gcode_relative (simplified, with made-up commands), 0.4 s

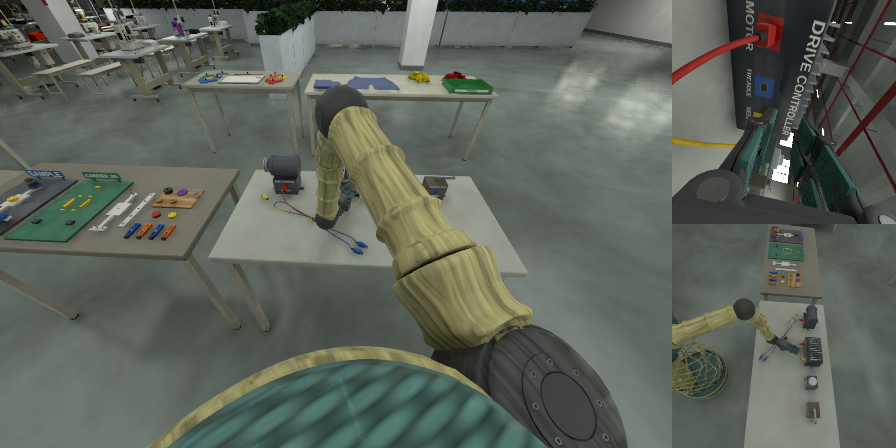R 853 -536 945, 55 -83 -7, 0 -9 100, 29. Base. Head -30 45. Camera 121 -41 1613, 61 -35 -71, -50 -87 0

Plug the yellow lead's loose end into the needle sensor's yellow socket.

G91 G1 X20.0 Y45.0 Z4.8 A13.5 B-3.9 C7.9 S31.1
